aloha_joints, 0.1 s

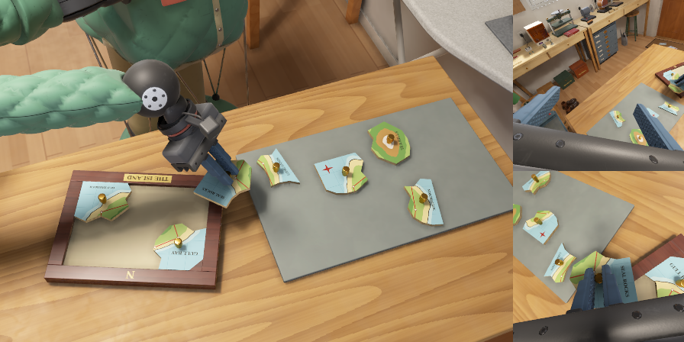R joints 124 66 -115 140 -101 57 50, 596 -196 98, 48 32 -82, 50 -86 -5, 12. L joints 91 57 -44 110 -81 71 -18, 717 246 461, 58 -67 -46, -81 -42 -40, 110. Torso joints 482. Camera 1066 -466 913, -46 32 -83, 57 82 0
[1.588, 0.999, -0.772, 1.924, -1.413, 1.239, -0.309, 1.00, 2.173, 1.145, -2.005, 2.443, -1.754, 0.992, 0.869, 0.11, 0.482]

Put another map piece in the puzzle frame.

[1.588, 0.999, -0.773, 1.924, -1.413, 1.239, -0.309, 1.00, 2.183, 1.305, -2.010, 2.439, -1.632, 0.983, 0.568, 0.00, 0.483]
